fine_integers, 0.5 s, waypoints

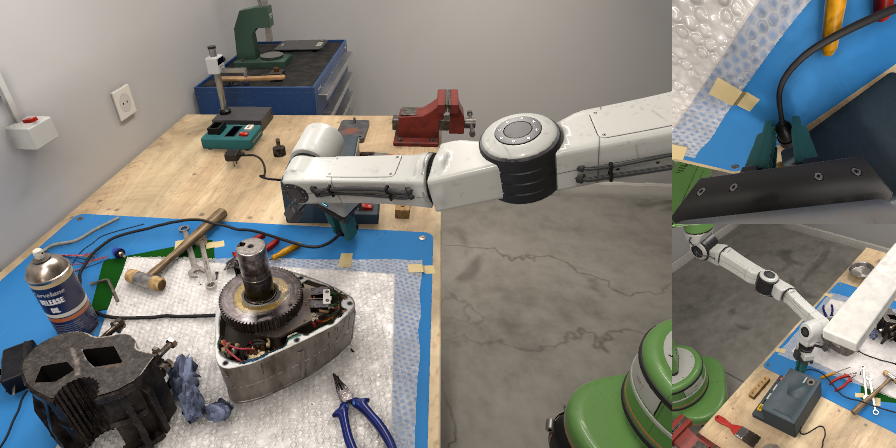R 663 -578 933, -28 -15 -95, 21 -97 9, 24. Camera 1088 81 1487, -43 -70 -57, -82 56 -7
66270,-57827,93329,29706,3006,-4536,2410

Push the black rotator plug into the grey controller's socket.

66179,-60089,103862,30632,-812,2409,0
